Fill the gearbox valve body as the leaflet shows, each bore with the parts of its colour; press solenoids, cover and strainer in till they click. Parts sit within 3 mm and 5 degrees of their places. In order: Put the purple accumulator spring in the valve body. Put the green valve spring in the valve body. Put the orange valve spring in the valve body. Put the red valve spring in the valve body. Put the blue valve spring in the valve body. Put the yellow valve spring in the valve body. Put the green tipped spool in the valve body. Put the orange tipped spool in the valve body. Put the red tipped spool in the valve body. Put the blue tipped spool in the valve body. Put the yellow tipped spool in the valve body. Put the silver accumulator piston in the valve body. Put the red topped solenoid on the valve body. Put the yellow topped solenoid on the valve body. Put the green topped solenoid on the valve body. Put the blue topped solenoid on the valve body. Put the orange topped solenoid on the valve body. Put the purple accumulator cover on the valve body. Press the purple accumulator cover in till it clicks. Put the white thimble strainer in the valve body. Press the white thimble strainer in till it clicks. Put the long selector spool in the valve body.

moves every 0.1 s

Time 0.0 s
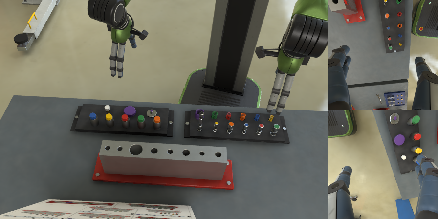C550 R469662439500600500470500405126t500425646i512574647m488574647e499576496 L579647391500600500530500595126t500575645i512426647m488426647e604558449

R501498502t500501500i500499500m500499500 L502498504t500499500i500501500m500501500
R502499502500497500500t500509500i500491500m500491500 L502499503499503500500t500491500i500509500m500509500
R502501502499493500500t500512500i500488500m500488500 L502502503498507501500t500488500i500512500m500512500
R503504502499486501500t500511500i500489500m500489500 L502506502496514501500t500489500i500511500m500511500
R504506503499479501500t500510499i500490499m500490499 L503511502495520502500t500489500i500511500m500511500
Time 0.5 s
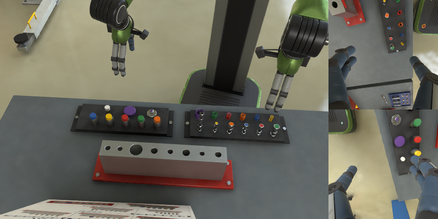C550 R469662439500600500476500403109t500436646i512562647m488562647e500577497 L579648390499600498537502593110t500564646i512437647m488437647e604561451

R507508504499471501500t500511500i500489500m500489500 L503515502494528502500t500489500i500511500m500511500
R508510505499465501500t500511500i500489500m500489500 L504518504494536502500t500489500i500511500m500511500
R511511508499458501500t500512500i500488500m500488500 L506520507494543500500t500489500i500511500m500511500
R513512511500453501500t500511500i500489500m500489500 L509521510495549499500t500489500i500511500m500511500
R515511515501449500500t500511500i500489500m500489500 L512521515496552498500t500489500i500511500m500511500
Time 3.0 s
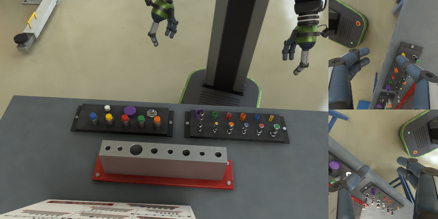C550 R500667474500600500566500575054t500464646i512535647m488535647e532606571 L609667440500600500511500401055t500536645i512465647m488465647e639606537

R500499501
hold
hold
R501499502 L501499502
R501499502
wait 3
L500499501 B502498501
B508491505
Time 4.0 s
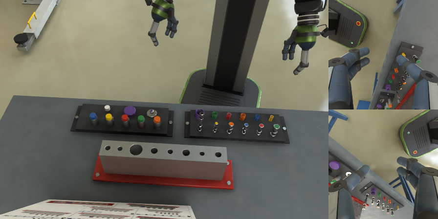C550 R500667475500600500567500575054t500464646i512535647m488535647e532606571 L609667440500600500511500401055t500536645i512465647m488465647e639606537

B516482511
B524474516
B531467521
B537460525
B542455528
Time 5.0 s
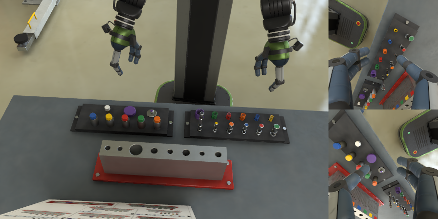C550 R470667437500600500554500584054t500464646i512535647m488535647e484606535 L583667421500600500527500404055t500536645i512465647m488465647e595606520

B538460525
R502498502 B532466521
L503499503 B525473517
B516481512
B508490506
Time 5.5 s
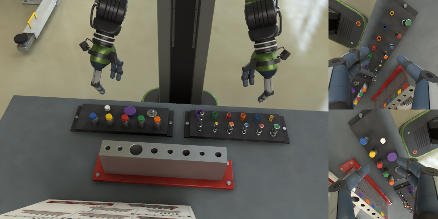C550 R457668416500600500547500588054t500464646i512535647m488535647e466606519 L571667409500600501535500406055t500536645i512465647m488465647e578606511

hold
hold
hold
hold
hold
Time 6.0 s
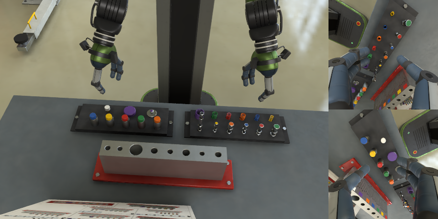C550 R457667416500600499546500589054t500464646i512535647m488535647e465606518 L572667410500600500535500406055t500536645i512465647m488465647e577606511

hold
hold
hold
hold
hold
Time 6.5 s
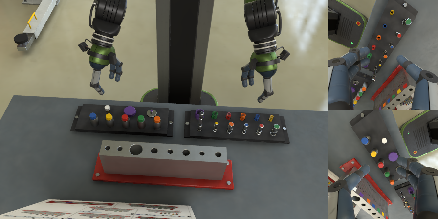C550 R457667416500600500546500589054t500464646i512535647m488535647e465606518 L572667409500600500535500406055t500536645i512465647m488465647e577606511

hold
hold
hold
R500502501 L500502501
R500508501e500509500 L500508501e500509500
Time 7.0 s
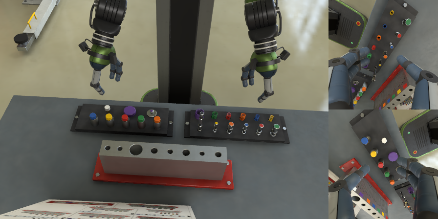C550 R457667415500600500546500589054t500464646i512535647m488535647e465606518 L572667409500600500535500406055t500536645i512465647m488465647e577606511

R500517502e500518500 L500517502e500518500
R500527502e500526500 L500527502e500526500
R500532501e500528500 L500532501e500528500
R500532501e500528499 L500532501e500528500
R500530501e500528500 L500529500e500528500
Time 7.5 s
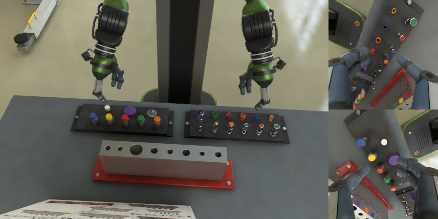C550 R457678416500600500546500589054t500464646i512535647m488535647e465615518 L572678409500600500535500406055t500536645i512465647m488465647e577615511

R500528501e500528500 L500527501e500528500
R500524501e500528500 L500524501e500528500
R500517501e500525500 L500517501e500525501
L500509501
hold
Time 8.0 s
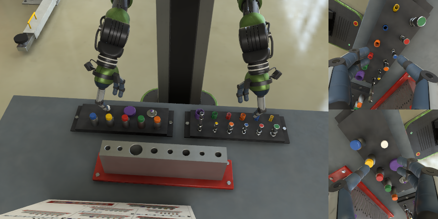C550 R457687416500600500546500589054t500464646i512535647m488535647e465625518 L572687409500600500535500406055t500536645i512465647m488465647e577625511

hold
hold
L488499504t500497500i500504500m500504500
L475499506t500495500i500505500m500505500
L457501510501499500500i500505500m500505500
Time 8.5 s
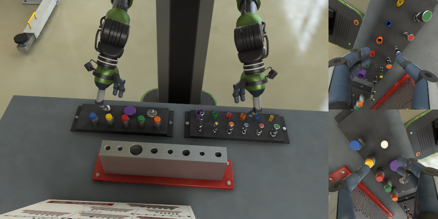C550 R457687416500600500546500589054t500464646i512535647m488535647e465626518 L567687410500600500535500406048t500533645i512468647m488468647e577626511

L445505512t500496499i500503499m500503499
L438509513501498501500t500488497i500509498m500509498
L436513513501498501500t500496499i500503499m500503499
L439518513t500502501i500499501m500499501
L445522512502499501500
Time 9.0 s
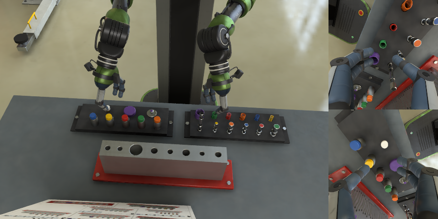C550 R457687416500600500546500589054t500464646i512535647m488535647e465626518 L542692414500600502537501407039t500528645i512472646m488472646e579626505

L461523509
L477522506501499501500i500499500m500499500
L490515504
hold
R501499501 L499502501500500501500
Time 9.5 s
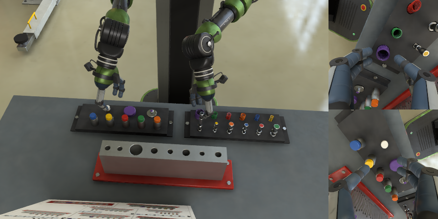C550 R457687416500600500546500589054t500464646i512535647m488535647e465626518 L533699416499600503538503408044t500531645i512470647m488470647e577627500

hold
hold
hold
hold
L501504501t500496500i500504500m500504500
L501509501t500495500i500505500m500505500
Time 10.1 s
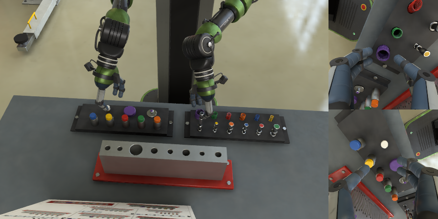C550 R457687416500600500546500589054t500464646i512535647m488535647e465626518 L533700416499600503538503408041t500529645i512472647m488472647e577627500

L501511501t500495500i500505500m500505500
L501510500t500495500i500505500m500505500
Lt500495500i500505500m500505500
Lt500495500i500505500m500505500
Lt500495500i500505500m500505500
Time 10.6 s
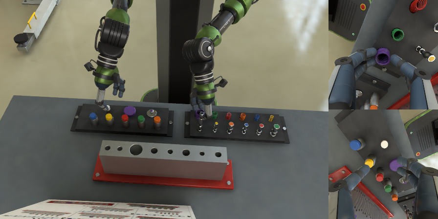C550 R457687416500600500546500589054t500464646i512535647m488535647e465626518 L534703416499600503538503408026t500522645i512479647m488479647e576627499

L500500501t500495500i500505500m500505500
Lt500501500i500505500m500500499
Lt500497499i500502499m500503499
Lt500496498i500502499
Li500500499
Li500501499
L500498501i500502499
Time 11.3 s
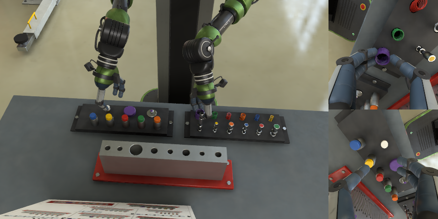C550 R457687416500600500546500589054t500464646i512535647m488535647e465626518 L534703416499600503538503408024t500521645i512480647m488479647e576627499

L500489501
L500476501
L499458499500501500500
L497444497500503500500
L491436492500504500500
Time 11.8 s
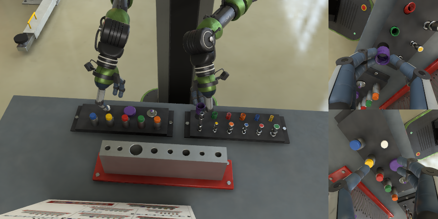C550 R457687416500600500546500589054t500464646i512535647m488535647e465626518 L533692416499600503537503407024t500521645i512480646m488479647e577627500

L485435487500506500500
L477440479500506500500m500504499
L470447472500507500500
L463458464500507500500
L457468459500508500500
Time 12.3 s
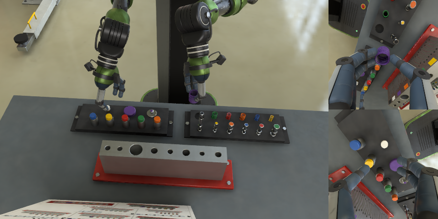C550 R457687416500600500546500589054t500464646i512535647m488535647e465626518 L524668406499600503529503404024t500521645i512480646m488479647e570626490

L453480455500508500500
L451488453500508500500
L451497452500508500500
L451503453500508500500
L451509453500508501500
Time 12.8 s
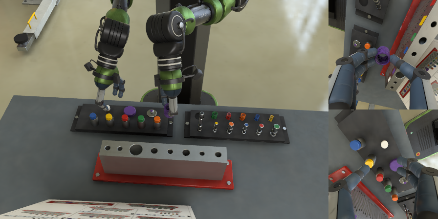C550 R457687416500600500546500589054t500464646i512535647m488535647e465626518 L506663388500600504518504402024t500521645i512480646m488479647e553619469

L452513454499507501500
L454517455499506501500
L458519459499505501500
L466518467
L476516477499502501500
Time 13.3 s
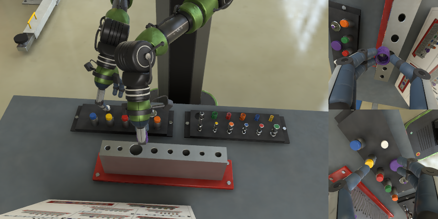C550 R457687416500600500546500589054t500464646i512535647m488535647e465626518 L485671367500600504509504400024t500521645i512480646m488479647e537604450

L487510488
L495505495
hold
hold
hold
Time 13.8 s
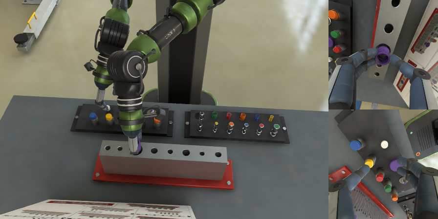C550 R457687416500600500546500589054t500464646i512535647m488535647e465626518 L481673364500600503508503400024t500521645i512480646m488479647e533599446

hold
hold
hold
L502499502
hold
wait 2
